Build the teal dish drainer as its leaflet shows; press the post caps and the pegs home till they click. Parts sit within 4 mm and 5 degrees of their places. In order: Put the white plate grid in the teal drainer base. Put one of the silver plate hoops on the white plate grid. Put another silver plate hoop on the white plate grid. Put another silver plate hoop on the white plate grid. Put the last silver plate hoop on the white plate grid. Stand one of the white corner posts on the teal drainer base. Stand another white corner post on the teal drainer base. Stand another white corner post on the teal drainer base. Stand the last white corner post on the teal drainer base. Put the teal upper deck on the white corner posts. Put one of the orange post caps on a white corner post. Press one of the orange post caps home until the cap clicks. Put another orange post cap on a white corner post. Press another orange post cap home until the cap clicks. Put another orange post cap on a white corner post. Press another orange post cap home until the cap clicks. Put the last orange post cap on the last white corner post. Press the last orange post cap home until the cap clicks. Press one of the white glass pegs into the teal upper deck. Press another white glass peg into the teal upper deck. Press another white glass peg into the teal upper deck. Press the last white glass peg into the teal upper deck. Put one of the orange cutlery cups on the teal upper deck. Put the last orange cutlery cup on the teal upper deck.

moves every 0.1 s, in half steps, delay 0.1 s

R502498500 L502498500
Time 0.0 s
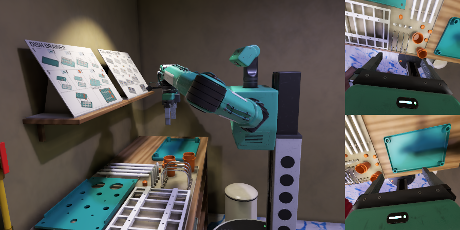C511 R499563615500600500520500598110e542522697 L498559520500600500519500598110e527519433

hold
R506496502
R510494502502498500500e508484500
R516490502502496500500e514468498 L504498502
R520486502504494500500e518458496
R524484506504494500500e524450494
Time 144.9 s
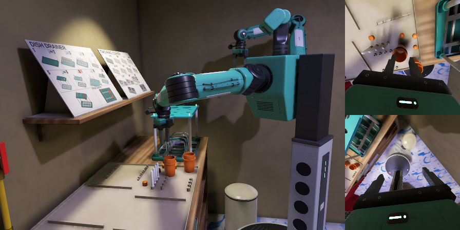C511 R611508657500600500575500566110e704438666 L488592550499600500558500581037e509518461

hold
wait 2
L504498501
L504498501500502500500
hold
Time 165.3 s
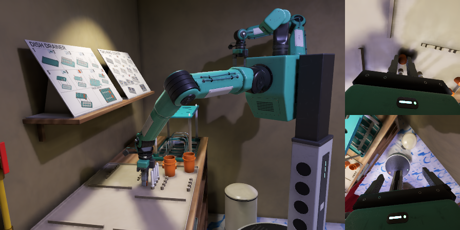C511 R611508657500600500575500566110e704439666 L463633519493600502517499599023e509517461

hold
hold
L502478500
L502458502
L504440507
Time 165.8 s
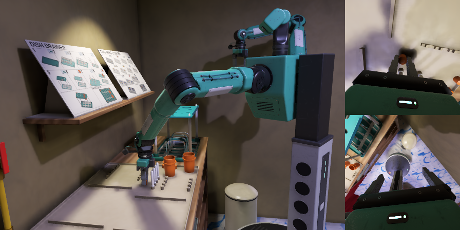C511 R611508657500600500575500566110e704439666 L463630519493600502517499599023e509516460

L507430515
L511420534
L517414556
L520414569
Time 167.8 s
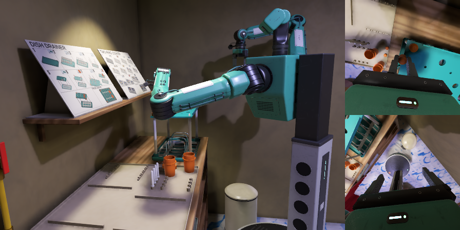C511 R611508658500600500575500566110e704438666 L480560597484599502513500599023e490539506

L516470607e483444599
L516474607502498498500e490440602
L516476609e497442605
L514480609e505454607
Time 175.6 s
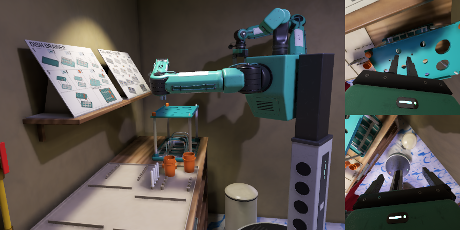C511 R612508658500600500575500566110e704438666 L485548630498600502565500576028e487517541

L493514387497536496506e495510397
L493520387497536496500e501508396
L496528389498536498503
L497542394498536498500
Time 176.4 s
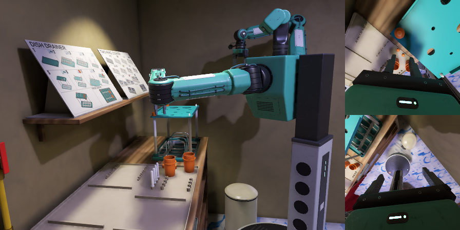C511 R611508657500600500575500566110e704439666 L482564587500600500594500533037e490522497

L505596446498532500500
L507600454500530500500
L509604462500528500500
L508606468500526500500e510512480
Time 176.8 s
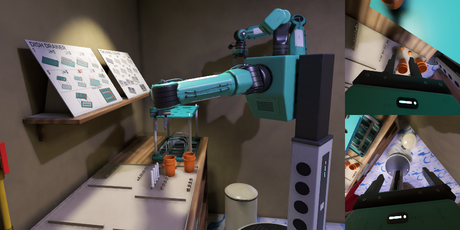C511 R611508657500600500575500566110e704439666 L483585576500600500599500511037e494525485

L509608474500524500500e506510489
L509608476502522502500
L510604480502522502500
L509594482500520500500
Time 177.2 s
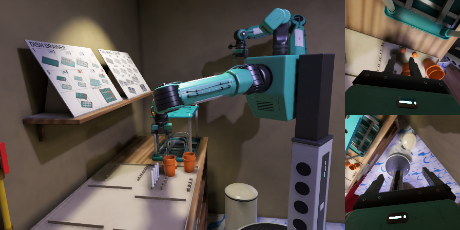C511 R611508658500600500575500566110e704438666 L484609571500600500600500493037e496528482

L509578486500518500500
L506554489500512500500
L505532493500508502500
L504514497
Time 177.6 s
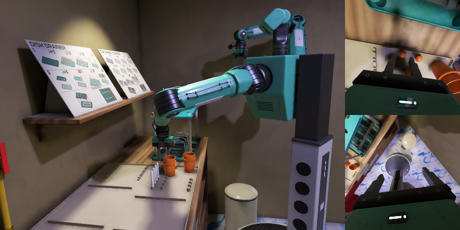C511 R611508657500600500575500566110e704438666 L485624568500600500598500482037e497533482

L504504499
L502500500500500500500
hold
hold
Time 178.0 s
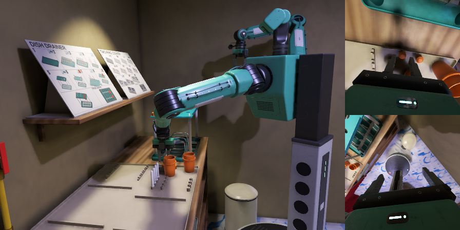C511 R611508657500600500575500566110e704438666 L485625568500600500598500481037e497533483

hold
hold
hold
L503496504
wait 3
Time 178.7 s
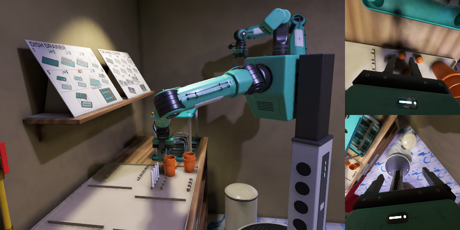C511 R611508657500600500575500566110e704438666 L485625568500600500598500481037e496534483

L502514500
L502530500
L502534500
L502526500
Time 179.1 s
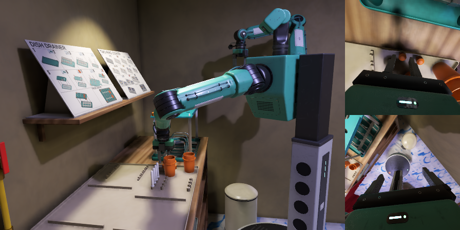C511 R611508657500600500575500566110e704438666 L485628568500600500598500481037e496535484

L504514499
hold
hold
L502496500502500500478
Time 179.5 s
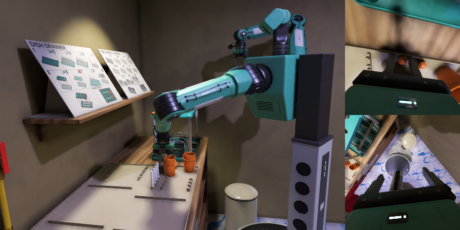C511 R611508657500600500575500566110e704438666 L485632568500600500598500481037e496536485

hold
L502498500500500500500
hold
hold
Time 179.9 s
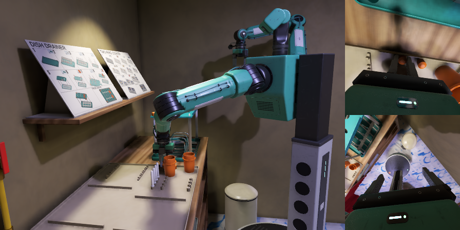C511 R611508657500600500575500566110e704438666 L485632568500600501598500481023e496536485

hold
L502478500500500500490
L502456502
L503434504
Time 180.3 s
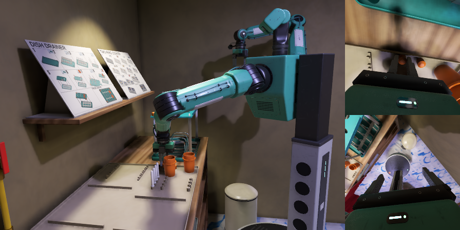C511 R611508658500600500575500566110e704438666 L485629568500600501598500481023e496536484

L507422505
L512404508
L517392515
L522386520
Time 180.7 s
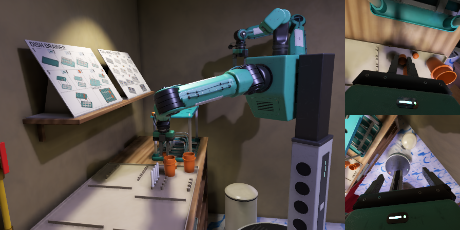C511 R611508657500600500575500566110e704438666 L487612570500600501598500481024e497531481

L525386523e493476507
L528388527e490476512
L529388531
L531390534
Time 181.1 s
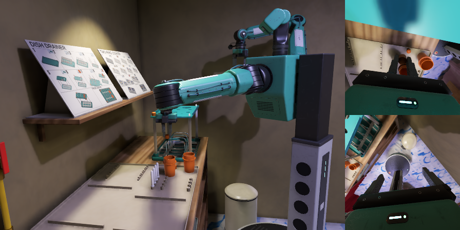C511 R611508657500600500575500566110e704438666 L492589574500600501598500481023e496525481

L533394540
L537400550
L539406560
L543416571
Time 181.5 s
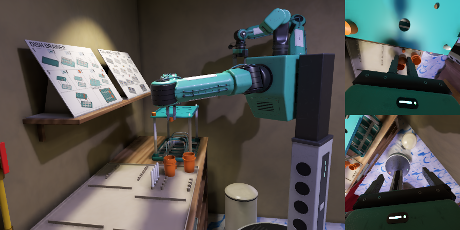C511 R611508657500600500575500566110e704438666 L498567583500600500598500481023e492523489

L545428581e472484604
Re496500503 L549444590
L548458596e483492620
L549468602502500500500e492498622
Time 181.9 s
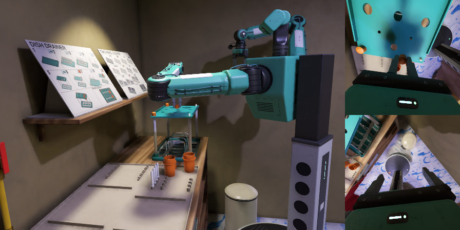C511 R611508658500600500575500566110e704439666 L508553601500600500598500481023e487520509

Re496500503 L550482604e498484619
L550484604e505466615
L550490604e511478614
L548486605e521484616
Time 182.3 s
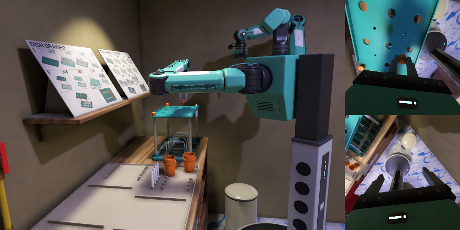C511 R611508658500600500575500566110e704438666 L517549623500600500598500481023e486516534

L548494605e527490613
L548496607e532494610
Re496500503 L548498607e540494608
L548502605e545496603
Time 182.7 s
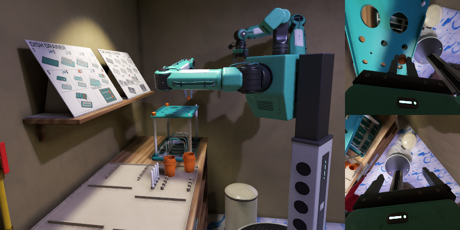C511 R612508658500600500575500566110e704438666 L527548645500600500598500481023e492514558

L545504603e554496603
L545506603e559494598
Re495502503 L542518598
L534528577
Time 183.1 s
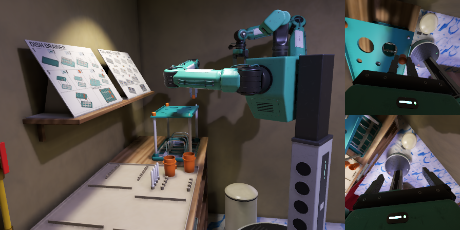C511 R612508658500600500575500566110e704440665 L537550667500600500598500481023e503512579

L522540551
L511542522
L501530506
L497518496
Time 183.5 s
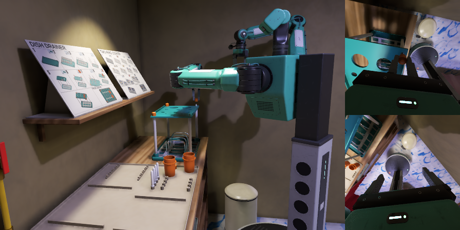C511 R612508658500600500575500566110e704439666 L542557678500600500598500481023e510514590

hold
L499500496
hold
hold
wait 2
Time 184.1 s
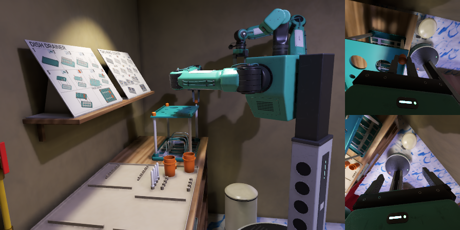C511 R612508658500600500575500566110e704439666 L541559677500600500598500481023e510516590

hold
L499498494
hold
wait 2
L501510496
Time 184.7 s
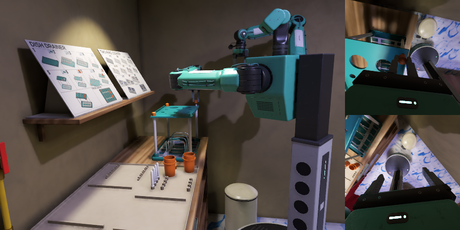C511 R612508658500600500575500566110e704439666 L541559677500600501598500481023e510516589

L503522493
L503526493
L501522496500500500510
L502512498500500500508
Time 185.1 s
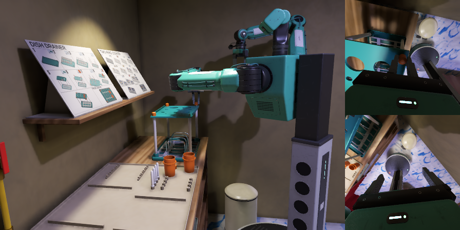C511 R612508658500600500575500566110e704439666 L541563677500600500598500481023e510518589

hold
hold
L499494496
L499480496
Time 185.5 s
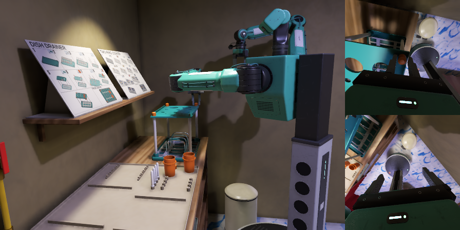C511 R612508658500600500575500566110e704439666 L541565677500600500598500481031e510519589

L500466498
L502472498
hold
L502496498
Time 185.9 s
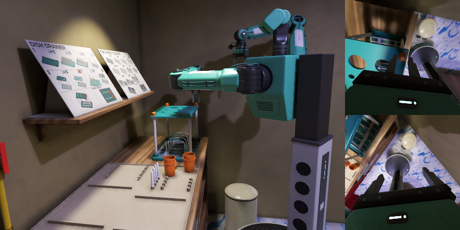C511 R612508658500600500575500566110e704439666 L541560677500600500598500481031e510517589

L500498498500500500469
hold
hold
hold
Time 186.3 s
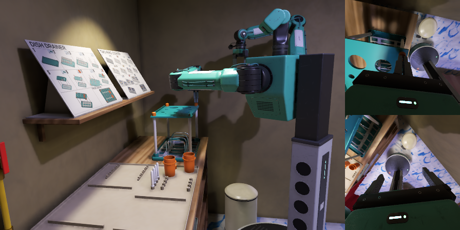C511 R612508658500600500575500566110e704439666 L541560677500600500598500481000e510517589

hold
L499506496
L499514496
L499520496
L499526496
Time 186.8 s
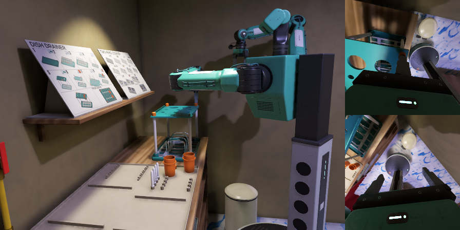C511 R612508658500600500575500566110e704439666 L541561677500600501598500481000e510517589

L498534498
L496542499
hold
L495542497
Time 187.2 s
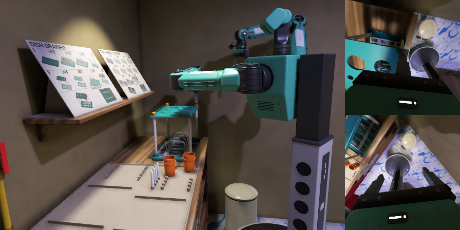C511 R612508657500600500575500566110e704438666 L541561677500600502598500481000e510518589

hold
hold
hold
L497522496
L497502496
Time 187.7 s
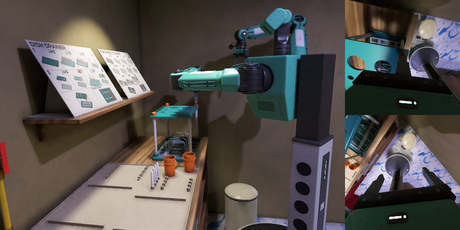C511 R612508657500600500575500566110e704439666 L541561677500600502598500481000e510518589

L498480498
L499458494
L498442478e492464491
L491444457e478470474
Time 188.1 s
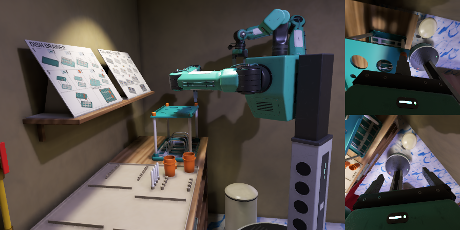C511 R611509658500600500575500566110e704439666 L540558677500600500598500481000e510516589

Re495500503 L479458429498498500500e464484452
L469476406496498501510e451498430
L464488395496498501507e446500415
L466490393498498500508e449478408
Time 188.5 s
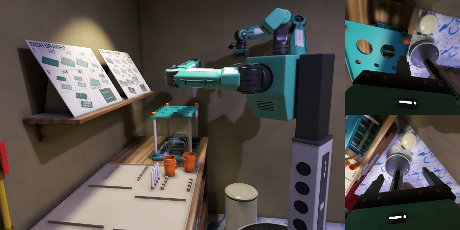C511 R612508658500600500575500566110e704439666 L537549664499600499598500481001e503512580

L467498388496498501500e454476405
L467500388496498499506e457492400
L467504388496498499500e464506401
L466504391496496501505e470508402
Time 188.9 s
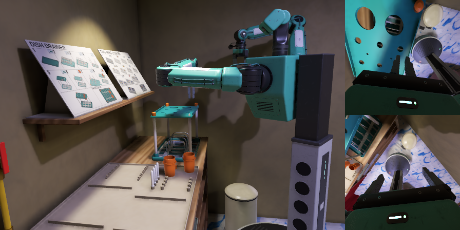C511 R612508658500600500575500566110e704438666 L530548642499600498598501483015e492509559

L466508391e475512397
L466506393496498499505e481506398
L468512390496498499500
L468514392496498501505
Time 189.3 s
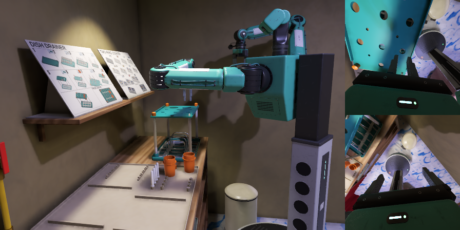C511 R612508658500600500575500566110e704439666 L522550619499600496599500485025e487511537

L466520395496498501500
L467528398496496501503
L468542400496496501500
L471552406496496501500
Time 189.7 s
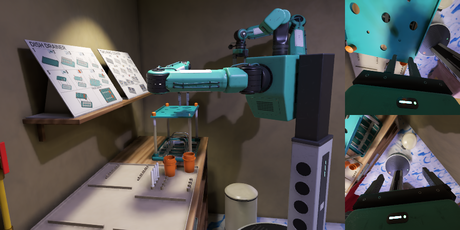C511 R612508658500600500575500566110e704439666 L515555598499600494599500487033e486514514

L473564416
L475574428498496500500
L475586436498494500500
L478592443498494500500
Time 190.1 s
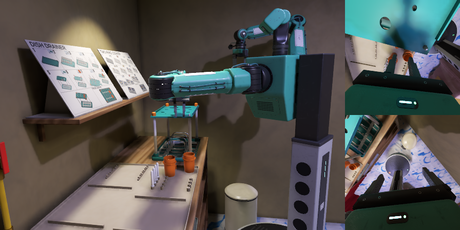C511 R612508657500600500575500566110e704439666 L509568580499600492599500489033e491518493

L480596453498494500500e517510462
L484598460498494500500e513512473
L483600467498494500500e509518484
L486604470496494501500
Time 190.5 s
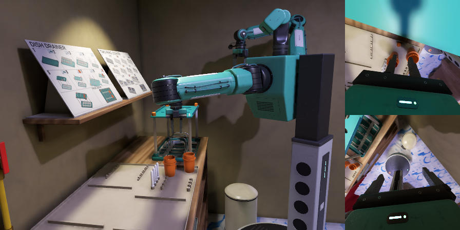C511 R611508657500600500575500566110e704439666 L504588570500600491600500494033e495522483

L487604476494494501500
L490602482494496501500
L491592486494496501500
L494576489494496501500
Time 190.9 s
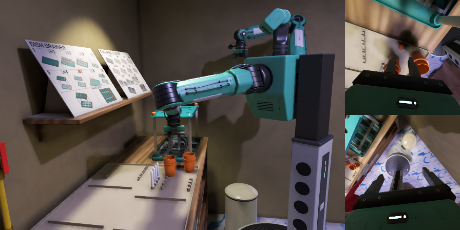C511 R611508657500600500575500566110e704439666 L500611565500599487600500498033e495527484

L497552495
L500532498498498500500
L500514500
L500504498
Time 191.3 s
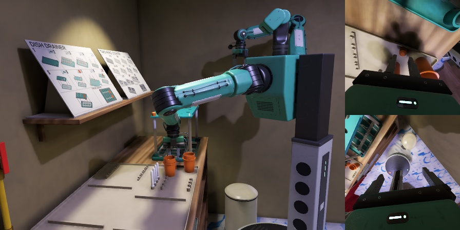C511 R611508657500600500575500566110e704439666 L499623564500599484600500500033e494531488

hold
L502498500
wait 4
L504498501
L505498503
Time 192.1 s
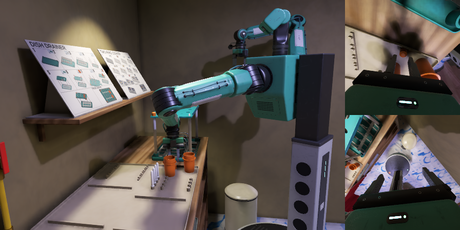C511 R611508657500600500575500566110e704439666 L499624564500599484600500500033e494532488

hold
hold
hold
L504514499
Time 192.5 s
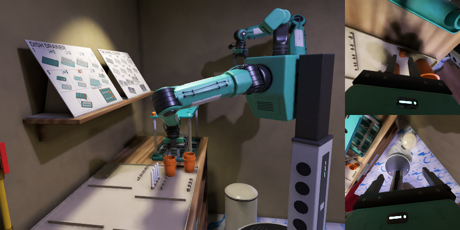C511 R611508658500600500575500566110e704439666 L499624564500599484600500500033e494532488

L504530497498500502500e495508517
L502534498
L500526500
L502516500
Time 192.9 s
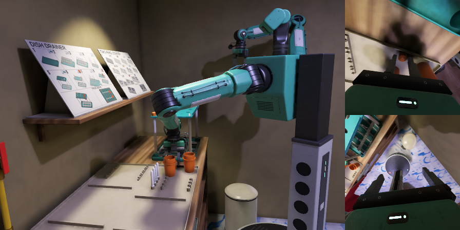C511 R611508658500600500575500566110e704438666 L499630564499599483600501501033e493533490

hold
hold
L502498500500500500482
L502498500
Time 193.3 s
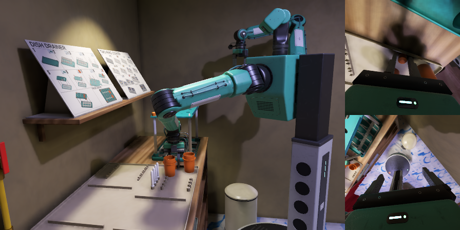C511 R611508657500600500575500566110e704438666 L499632564499599483600501501033e493534491

hold
hold
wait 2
L502478500500500500490
L502456500
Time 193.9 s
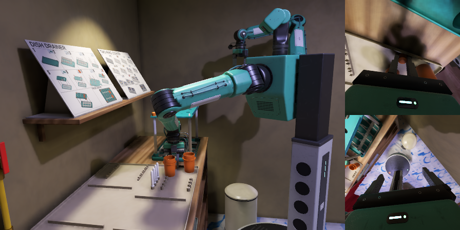C511 R611508657500600500575500566110e704438666 L499632564500599483600500501023e493534491

L504438497
L505426495
L510410490500502500500
L516396487
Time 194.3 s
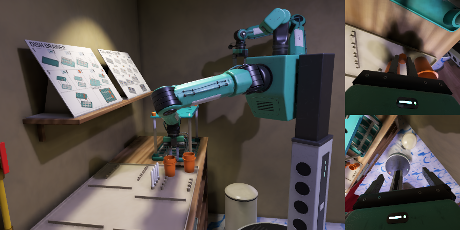C511 R611508657500600500575500566110e704438666 L499620563499599483600501500023e494530487

L524390497500502500500
L529392514500502500500
L535396530e488476523
L537398541498502498500e481482537
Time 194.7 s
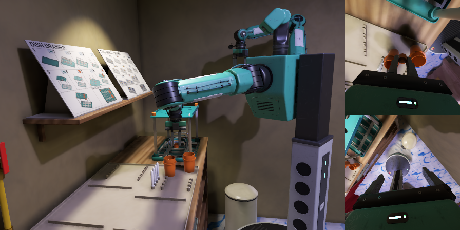C511 R612508657500600500575500566110e704438666 L504598563499599484600501499023e496524481

L537400550e476484554
L539404553
L540404555500500500500
L540406555
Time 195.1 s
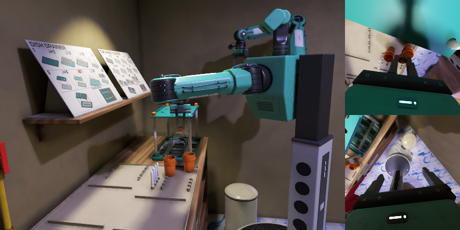C511 R611508658500600500575500566110e704439666 L511578572499598483600500498023e492520491

L540410557
L538416558500498500500
L535432552
L531452541e491468557
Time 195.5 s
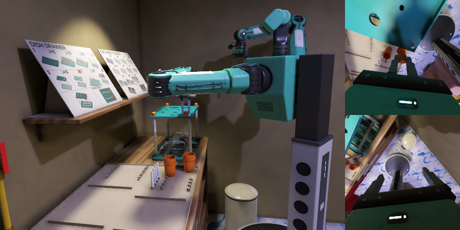C511 R611508658500600500575500566110e704439666 L519559584499599483600501498023e487515507

Re496498503 L522484530e496466540
L514512520e499478527
L507526507e500502510
L502522502e498512500
